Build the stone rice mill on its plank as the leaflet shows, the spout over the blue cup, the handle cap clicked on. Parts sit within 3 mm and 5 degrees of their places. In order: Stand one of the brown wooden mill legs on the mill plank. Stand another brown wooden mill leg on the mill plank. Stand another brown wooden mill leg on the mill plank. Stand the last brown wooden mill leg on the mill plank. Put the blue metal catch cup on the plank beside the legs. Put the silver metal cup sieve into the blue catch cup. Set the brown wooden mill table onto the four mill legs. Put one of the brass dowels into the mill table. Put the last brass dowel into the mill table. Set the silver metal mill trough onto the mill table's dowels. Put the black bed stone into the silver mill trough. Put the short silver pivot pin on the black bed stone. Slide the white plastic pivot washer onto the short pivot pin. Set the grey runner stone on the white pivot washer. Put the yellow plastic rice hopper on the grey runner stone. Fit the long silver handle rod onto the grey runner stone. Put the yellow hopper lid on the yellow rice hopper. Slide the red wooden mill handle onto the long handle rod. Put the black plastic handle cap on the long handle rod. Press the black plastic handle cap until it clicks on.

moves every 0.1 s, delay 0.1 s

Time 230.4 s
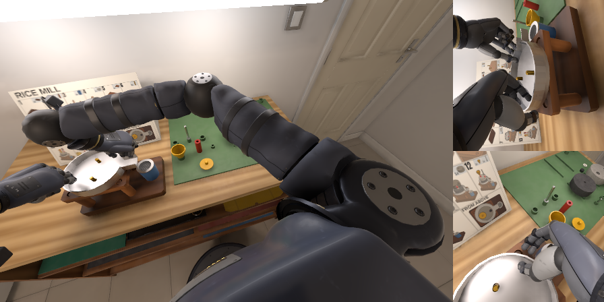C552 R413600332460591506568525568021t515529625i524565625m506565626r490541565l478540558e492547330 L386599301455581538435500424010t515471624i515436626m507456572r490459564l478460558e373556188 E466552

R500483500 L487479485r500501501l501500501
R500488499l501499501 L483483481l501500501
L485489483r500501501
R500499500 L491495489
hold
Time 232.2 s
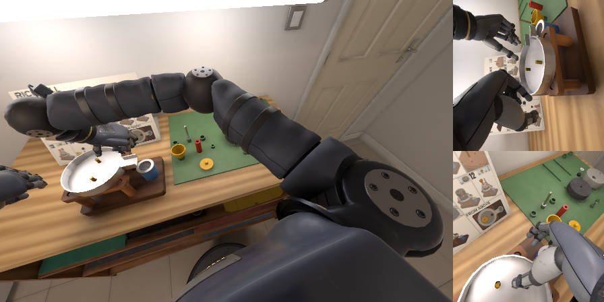C552 R413595332460591506568525568096t514482620i523615617m505606622r487567610l477549594e491544330 L379591293455581538435500424010t515471624i515436626m507456574r490460566l479460560e375554179 E466552

Rt500482486i498515490r501558498l492574492
Rt502493493l497541478
Rt502497497r502512494
R503500501t501500500i500499501m500499501r500506497l501502497
R514501504500497499500t500503502i500496502m500498501
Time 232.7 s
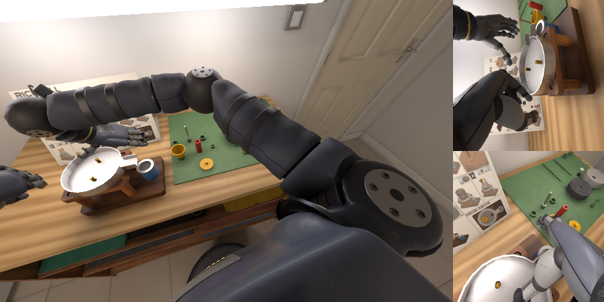C552 R413595332460591506568525568096t515464606i521629607m504630609r488629606l470622587e492544330 L379591293455581538435500424010t515471624i515436626m507456574r490460566l479460560e375554179 E466552

R527503508500493498500t500501500i500499500m500499500
R539504513500491497500t500504503i500498502m500499501e535496526
R545504515500489496500t500507505i500497502m500498501
R548504515500488496500t500510507i500494504m500496502
R550505515500488496500t500497498i500502499m500501500 L500500500
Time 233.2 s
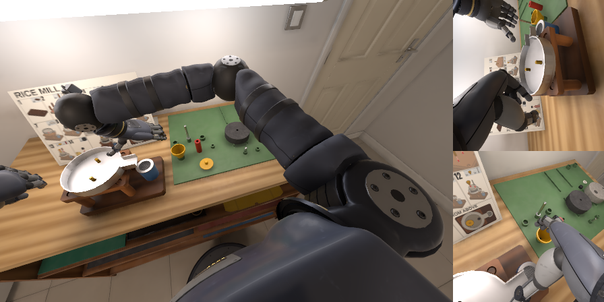C552 R433596338464593500557522579096t515472612i521624611m504627610r487629606l471621588e511543343 L379591293455581538435500424010t515471624i515436626m507456574r490460566l479460560e375553179 E466552

R551506515500488495500m500502500e551497520
R550505515500488495500
R550505515500488495500
R550505515501488496500
R550505515501487496500
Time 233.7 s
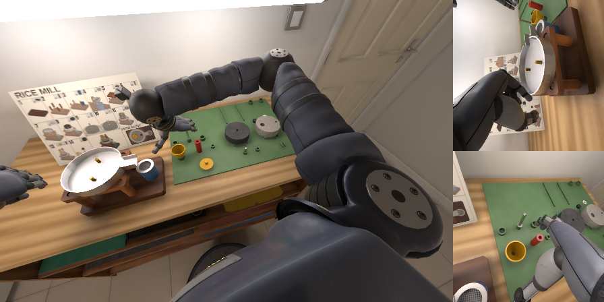C552 R460600346472596494539517591096t515466608i521628609m504629610r487629606l471621588e540543351 L379591293456581538435500424010t515471624i515436626m507456574r490460566l479460560e375554179 E466552

R550504515501487496500e558498500
R550505515501488496500e559499496
R551505515502488496500e560501491
R551506515502488496500
R550505515502488496500
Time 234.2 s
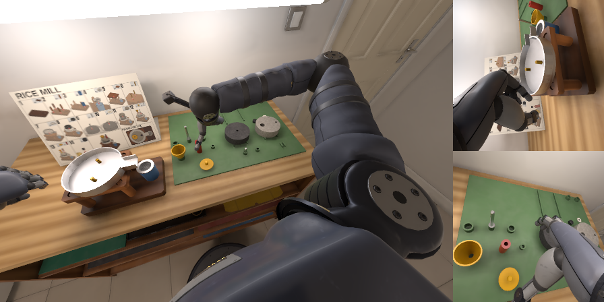C552 R488603353481598491518513598096t515466608i521628609m504629610r487629606l471621588e572545347 L379592293456581538435500424010t515471624i515436626m507456574r490460566l479460560e375554179 E466552

R550505514502488496500
R550505514502488496500
R550505514503488497500
R550505515503488497500
R547505513502488497500
